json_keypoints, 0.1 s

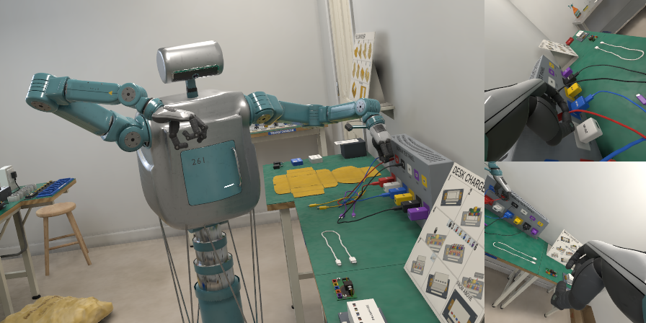R 424 -150 1171, 18 19 -97, 68 68 26, 18, tips 17 24 106, 17 70 108, 7 44 74. L 372 542 961, 14 4 -99, -95 30 -12, 0, tips 18 -39 106, 20 -53 108, 7 -44 66. Base. Camera 1900 -671 1424, -90 40 -20, 43 89 -15
{"right": {"points": [402.0, -172.5, 1287.1, 411.3, -163.1, 1166.3, 437.0, -137.3, 1176.2], "thumb": [16.7, 23.9, 105.9], "index": [16.9, 69.6, 107.6], "middle": [6.6, 43.7, 73.9]}, "left": {"points": [355.7, 536.7, 1080.0, 362.6, 544.6, 960.1, 381.5, 538.5, 962.4], "thumb": [17.9, -38.8, 105.9], "index": [20.1, -53.3, 108.1], "middle": [6.8, -43.9, 66.0]}, "base": [0.0, 0.0, 0.000]}

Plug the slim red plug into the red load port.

{"right": {"points": [402.1, -172.5, 1287.1, 411.1, -163.2, 1166.3, 437.2, -137.1, 1176.3], "thumb": [16.5, 23.7, 106.2], "index": [16.7, 69.7, 107.6], "middle": [6.6, 43.7, 74.0]}, "left": {"points": [357.2, 539.0, 1080.2, 362.4, 544.4, 960.1, 381.3, 538.4, 962.2], "thumb": [18.5, -44.4, 103.0], "index": [20.6, -47.3, 104.1], "middle": [6.8, -43.9, 63.9]}}
